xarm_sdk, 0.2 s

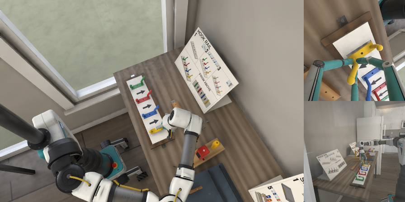R 501 -121 65, -16 30 -94, -35 88 34, 7, tips 0 -10 199, 9 6 199, -7 5 198. Base. Camera 350 -448 1176, 15 40 -90, 85 -51 -9
arm.set_servo_cartesian([501.1, -120.8, 65.1, 160.4, -2.0, -157.6])
arm.set_gripper_position(35)
arm.move_thumb(0.0, -10.0, 198.7)
arm.move_index(9.4, 5.5, 198.9)
arm.move_middle(-7.4, 5.2, 198.2)
base.move(0.0, 0.0, 0.0)

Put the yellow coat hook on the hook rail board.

arm.set_servo_cartesian([501.1, -121.1, 59.6, 159.7, -1.8, -157.8])
arm.set_gripper_position(0)
arm.move_thumb(0.0, 1.1, 194.5)
arm.move_index(-7.5, -2.2, 191.7)
arm.move_middle(8.5, -3.6, 191.4)
